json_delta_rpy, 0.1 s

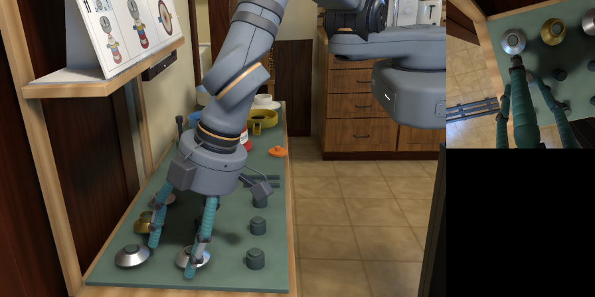R 534 394 35, 34 0 -94, 47 -87 17, 78. Camera 374 932 434, 14 -92 -38, -99 -12 -6

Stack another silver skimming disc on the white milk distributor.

{"arm": {"grip": 0.44}}
